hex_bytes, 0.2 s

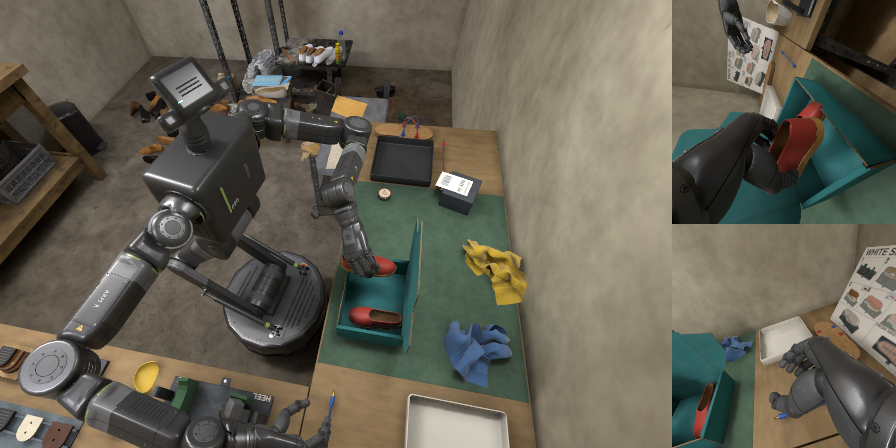R -88 790 73, 50 61 61, 77 0 -64, 40, tips 15 20 124, 21 74 125, 4 75 125, -13 75 122, -27 77 109. L 48 838 452, 56 82 -11, 19 0 98, 43, tips 15 -18 124, 21 -76 125, 4 -77 126, -13 -72 122, -27 -73 110. Base. Camera 981, -4 81 58, 100 5 0

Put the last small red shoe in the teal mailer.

92D81E97F8008008009468008008008008008008008008008008008008008008007FE7FE8047FA8017F6B41800800800800800800800800800800800800800800800800800800
